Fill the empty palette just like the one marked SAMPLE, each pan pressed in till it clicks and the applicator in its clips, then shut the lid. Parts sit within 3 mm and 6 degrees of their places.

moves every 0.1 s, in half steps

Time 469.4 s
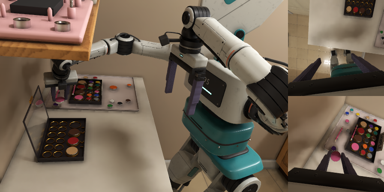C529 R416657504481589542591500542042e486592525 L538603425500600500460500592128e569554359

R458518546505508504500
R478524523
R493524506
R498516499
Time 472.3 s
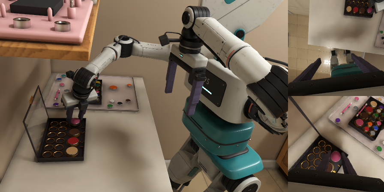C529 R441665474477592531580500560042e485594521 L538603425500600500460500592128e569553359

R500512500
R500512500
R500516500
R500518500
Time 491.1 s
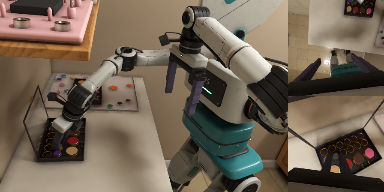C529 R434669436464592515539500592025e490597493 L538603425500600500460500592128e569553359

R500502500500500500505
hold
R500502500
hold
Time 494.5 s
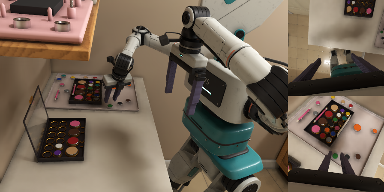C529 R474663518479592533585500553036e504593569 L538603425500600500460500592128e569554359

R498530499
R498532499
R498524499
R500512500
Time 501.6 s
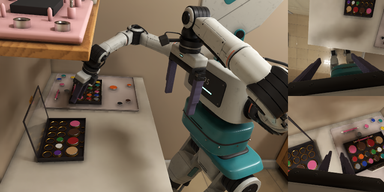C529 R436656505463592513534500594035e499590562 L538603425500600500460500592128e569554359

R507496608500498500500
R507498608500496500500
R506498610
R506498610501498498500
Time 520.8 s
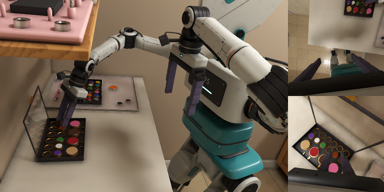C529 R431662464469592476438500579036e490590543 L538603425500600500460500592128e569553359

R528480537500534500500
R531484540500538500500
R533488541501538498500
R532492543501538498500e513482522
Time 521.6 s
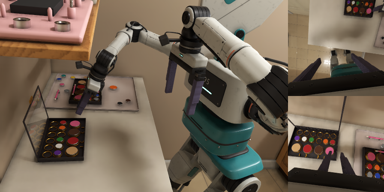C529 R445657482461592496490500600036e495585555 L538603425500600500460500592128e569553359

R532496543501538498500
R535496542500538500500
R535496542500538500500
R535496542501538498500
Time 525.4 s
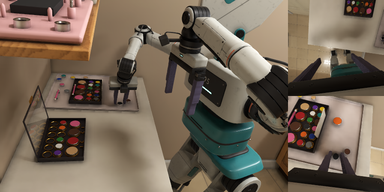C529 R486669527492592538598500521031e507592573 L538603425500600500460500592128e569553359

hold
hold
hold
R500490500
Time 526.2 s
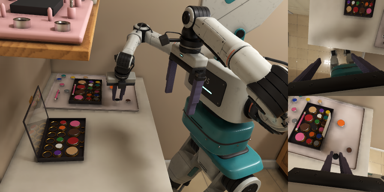C529 R481661521490592537597500525025e505589570 L538603425500600500460500592128e569553359

R437476419500482500500
R433482413500480500500
R433488409499480502500
R431492408499482502500
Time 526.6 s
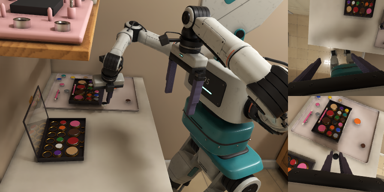C529 R467658502486592536592499538025e494584552 L538603425500600500460500592128e569553359

R432494411499482502500
R432496411499480502500e476492415
R430498410499480502500e481494413
R430500410499480502500
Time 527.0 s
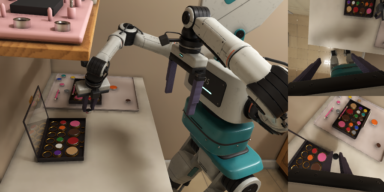C529 R452657482481592534586499550025e488582532 L538603425500600500460500592128e569553359

R430502410497480503500
R430506410497480503500
R430510410499480502500
R437516419499482502500
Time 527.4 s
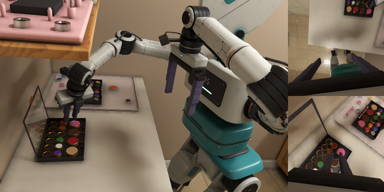C529 R437658463477592531578498562025e486586511 L538603425500600500460500592128e569553359

R449522434499484504500
R465526458499488504500
R481528482
R493524497
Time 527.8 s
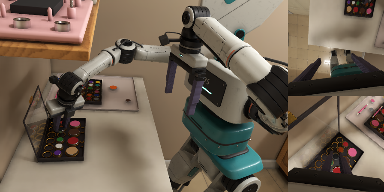C529 R431663455474592529574500567025e488590499 L538603425500600500460500592128e569553359

hold
hold
hold
hold
R499508502
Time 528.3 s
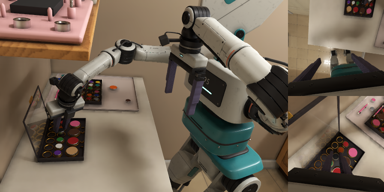C529 R431664455474592529574500567025e488591499 L538603425500600500460500592128e569553359

R501518503
R502520501
R500514500
R500516500
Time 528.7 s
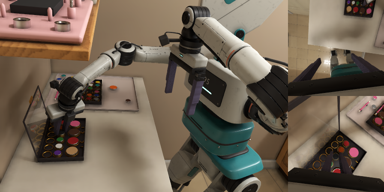C529 R431668455474592529574500567025e488593499 L538603425500600500460500592128e569553359

R500518500
R500516500
R500514500
R500510500
R500504500
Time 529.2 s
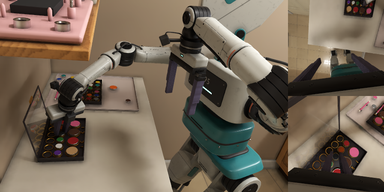C529 R431668455474592529574500567025e488593498 L538603425500600500460500592128e569553359

hold
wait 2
R500504500500500500514
R500504500500500500505
hold
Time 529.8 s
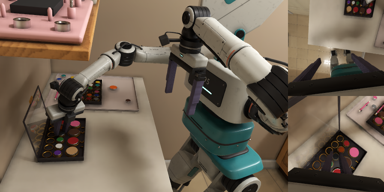C529 R431668455474592529574500567025e488593498 L538603425500600500460500592128e569553359

hold
hold
hold
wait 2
R500480500500500500506
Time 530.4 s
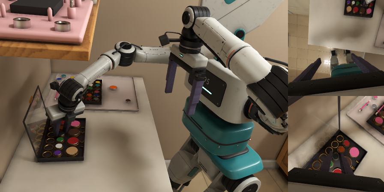C529 R431669455474592529574500567030e488594499 L538603425500600500460500592128e569553359

R498462506
R493458534500496500500
R489468567500490500500
R483476592500484500500
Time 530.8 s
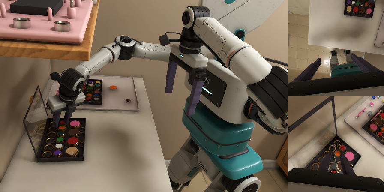C529 R430661462472592528572500570036e486588508 L538603425500600500460500592128e569553359

R482482600500484500500
R483488603501484498500
R483490603501482498500e511486601
R482490605501482498500e519490600
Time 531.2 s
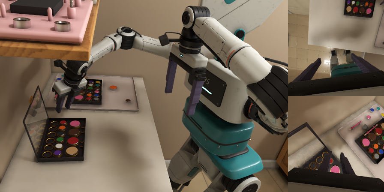C529 R426658485469592524562500579036e487585531 L538603425500600500460500592128e569553359

R484492606501484498500e524496596
R482494605500484500500e527500588
R482496605500484500500
R482496605500484500500
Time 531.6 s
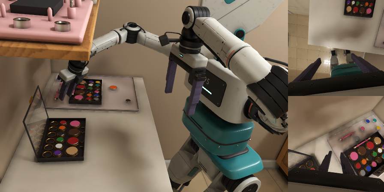C529 R422656508466592520551500586036e493585551 L538603425500600500460500592128e569553359

R482496605500484500500
R482496605500482500500
R482498605500482500500
R483498603500484500500
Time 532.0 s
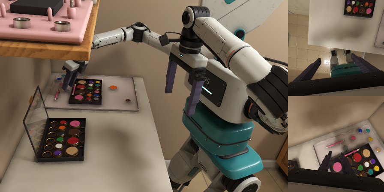C529 R419656531464592515539501592036e502588567 L538603425500600500460500592128e569553359

R483500603502484501500
R482500605502484501500
R482502605500484500500
R482504605500482500500
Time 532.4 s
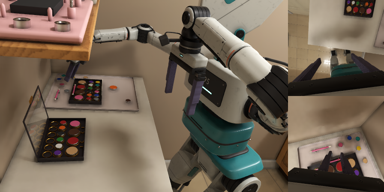C529 R415656554463592510528501596036e510591575 L538603425500600500460500592128e569553359

R482506605502482501500e518500516
R483508603502482501500e509500510
R483508598500484500500
R488516585500486500500
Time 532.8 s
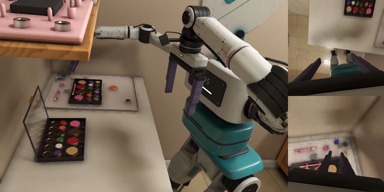C529 R412657576462592505515501599036e512592577 L538603425500600500460500592128e569553359

R489520565502488501500
R493524534
R496524511
R499516502
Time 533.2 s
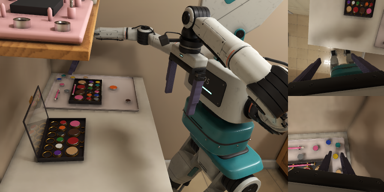C529 R410662585462592503509500600036e511594576 L538603425500600500460500592128e569553359

hold
hold
hold
R500516500
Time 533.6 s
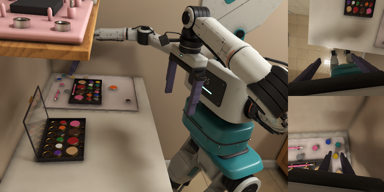C529 R410663585461592504510500600036e511594576 L538603425500600500460500592128e569553359

R501530498
R503532499
R500524500
R500514500
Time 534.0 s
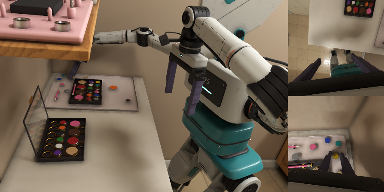C529 R410669585461592504510500600036e510596576 L538603425500600500460500592128e569553359

hold
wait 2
R500500500500500500464
hold
hold
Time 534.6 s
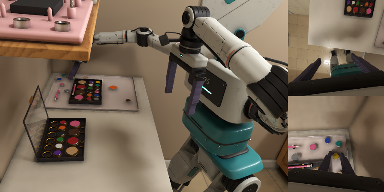C529 R410670585461592504510500600028e510596576 L538603425500600500460500592128e569553359

hold
hold
hold
R500488500
R500470500
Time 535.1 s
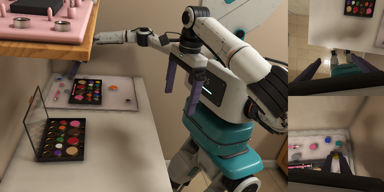C529 R410669585461592504510500600025e510595576 L538603425500600500460500592128e569553359

R502458484
R506458453500498500500
R509466422500496500500
R509478400500494500500
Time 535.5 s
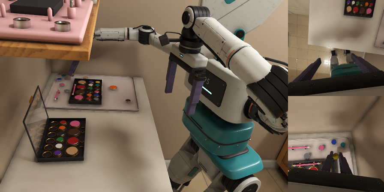C529 R411660575461592503508500600025e513593578 L538603425500600500460500592128e569553359

R510488392
R512492389498494499500
R513494387498494499500e481484482
R513496387498494499500
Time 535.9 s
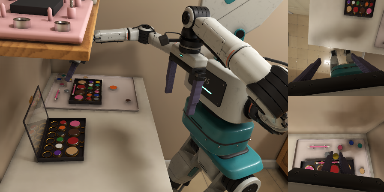C529 R414658551461592502504500600025e511591576 L538603425500600500460500592128e569553359

R510496388500494500500
R512498389501494498500
R513498387498494499500
R513498387498494499500
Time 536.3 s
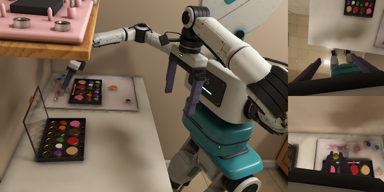C529 R416657527461592500500500600025e504589569 L538603425500600500460500592128e569554359

R512498389498494499500
R512498389500494500500
R512498389500494500500e465484441
R512496389
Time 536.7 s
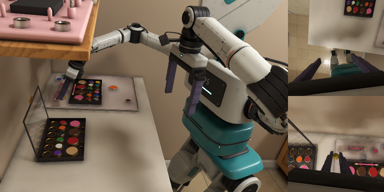C529 R418657502461592499496500600025e496587557 L538603425500600500460500592128e569553359

R510496388498496499500
R512500389500494500500
R512498389499494502500
R512498389499494502500
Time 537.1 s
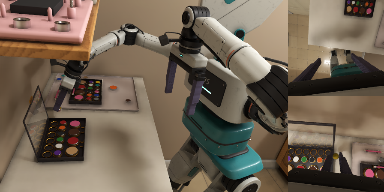C529 R421656478461592497492500600025e489585541 L538603425500600500460500592128e569553359

R512498389500494500500e481494411
R513498387500494500500e487492407
R511498386499494502500
R512502389497494501500
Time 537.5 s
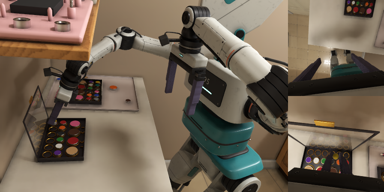C529 R423656453462592496488500599025e486584520 L538603425500600500460500592128e569553359

R512504389497494501500
R510506388499494502500
R509514400
R509524424499496502500
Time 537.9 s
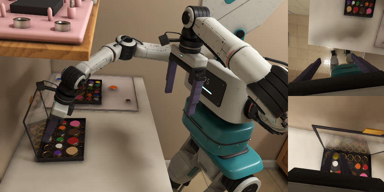C529 R426658429462592494485500599025e488588498 L538603425500600500460500592128e569553359

R505530455
R500530483
R499522497
hold
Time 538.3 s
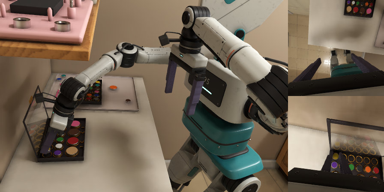C529 R426664423461592493483500599025e490592492 L538603425500600500460500592128e569553359

R500502500
hold
hold
R499508502
R500516500
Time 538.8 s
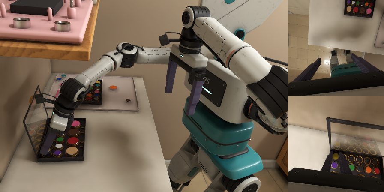C529 R426665424461592493483500599025e490593492 L538603425500600500460500592128e569553359

R500518500
R500512500
R500506500
R500504500
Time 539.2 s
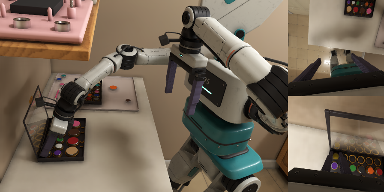C529 R426668424461592493483500599025e490594492 L538603425500600500460500592128e569553359

hold
hold
R500500500
hold
R500500500500500500514
R500500500500500500505
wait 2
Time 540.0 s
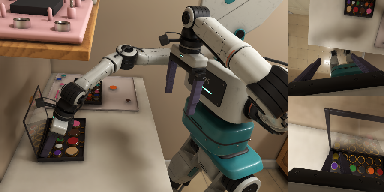C529 R426668424461592493483500599027e490594492 L538603425500600500460500592128e569553359

hold
hold
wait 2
R500480500
R500462506
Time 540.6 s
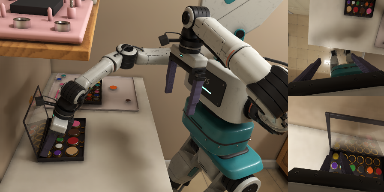C529 R426665424461592493483500599030e490594492 L538603425500600500460500592128e569553359

R500460537500506500500
R501472569499512502500
R497480594499514502500
R498484603501514503500
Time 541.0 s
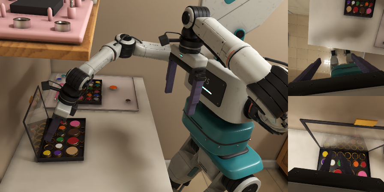C529 R426659439459591496491501600030e487587506 L538603425500600500460500592128e569553359

R499488607501516503500
R496490608501516503500e501480591
R493494609501516503500e505482584
R491494608501518503500
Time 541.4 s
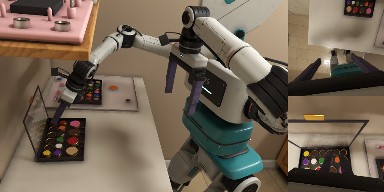C529 R425657463456590501503500600030e487583526 L538603425500600500460500592128e569553359

R490494606501518503500
R488494605501516503500
R488496607501516503500
R487496609501516503500
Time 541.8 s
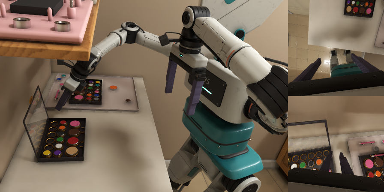C529 R423656486455589507516501599030e491583543 L538603425500600500460500592128e569553359

R483496607501516503500e524502563
R482496605501516503500e527500558
R482498605503516503500e525504551
R481498607503518503500e529508552
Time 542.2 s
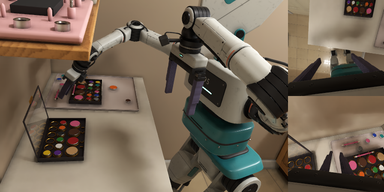C529 R419655509454588513528500596030e496584557 L538603425500600500460500592128e569553359

R478498605501518503500e527506545
R477500607501516503500
R476500604503516503500
R474498604502516505500
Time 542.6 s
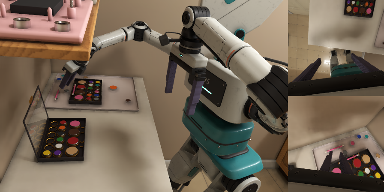C529 R414655532454586520539500592030e502586566 L538603425500600500460500592128e569553359

R472500603502516505500
R471502605503516503500
R470502602503516503500
R470504602503516503500
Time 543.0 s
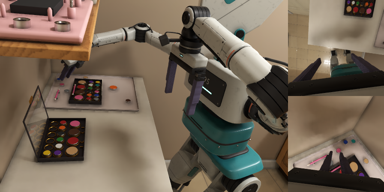C529 R408655555454585526550500586030e506589570 L538603425500600500460500592128e569553359

R468504601503516503500e500502500
R467504601503516503500e496502494
R465506600502516505500e486502486
R466510596503516503500e483506478
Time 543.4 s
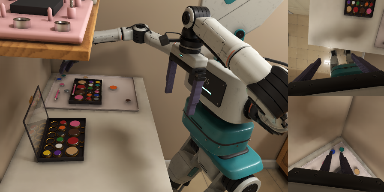C529 R401657578456584533561500580030e504590569 L538603425500600500460500592128e569554359

R468512582503512503500
R476518561501508503500
R485522533501506503500
R494524509
